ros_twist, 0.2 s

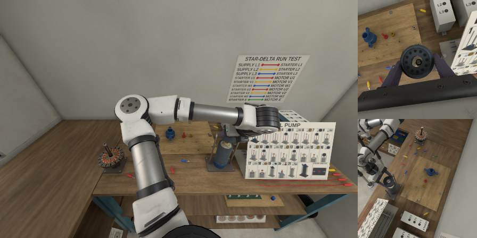R 694 -111 243, 56 15 -81, 25 -97 -1, 69. Base. Camera 255 21 624, 78 19 -59, 24 -97 0

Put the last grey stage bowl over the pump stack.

twist: {linear: {x: 0.002, y: 0.003, z: -0.111}, angular: {x: 0.00, y: 0.00, z: 0.00}}
gripper: {position: 0.056}
cmd_vel: {linear: {x: 0.000, y: 0.000}, angular: {z: 0.00}}
